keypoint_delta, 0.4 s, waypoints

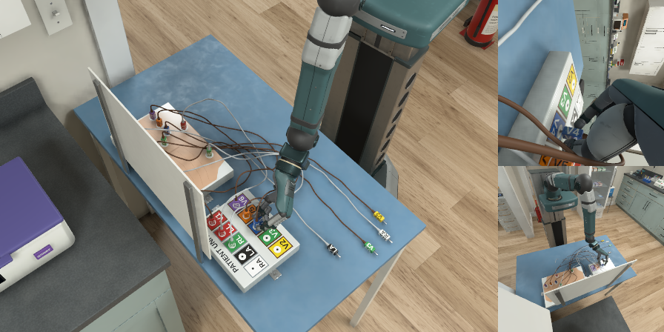R 34 1137 592, -70 67 -25, 26 -9 -96, 9, tips 16 29 124, 15 64 125, 6 43 74. Base. Camera 1199, 1 83 55, 100 -1 0

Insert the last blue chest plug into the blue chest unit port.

R500496499500500495498501504t499506500i501495500m500500500 B500500500
